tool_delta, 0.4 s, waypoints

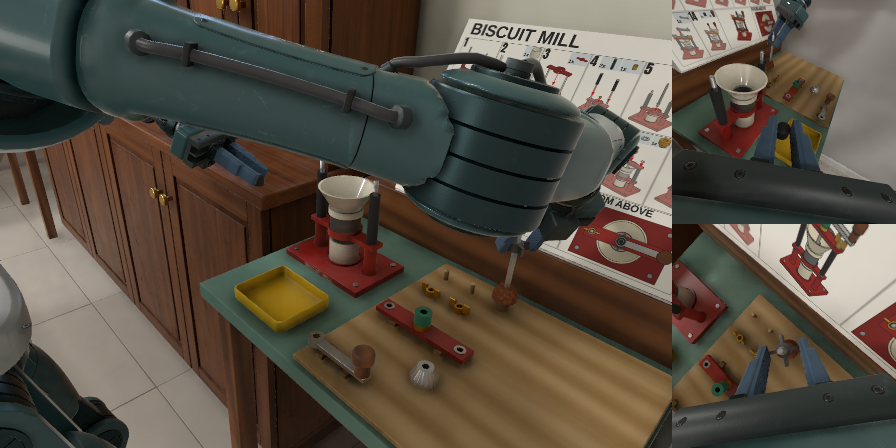R 271 336 594, -6 87 48, 99 -1 13, 37. L -116 287 702, 82 42 -38, -42 -1 -91, 17. Base. Camera 466, 2 47 88, 100 -3 0

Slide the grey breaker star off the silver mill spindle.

R516503441500500500490 L500500500500500500483 B500500500
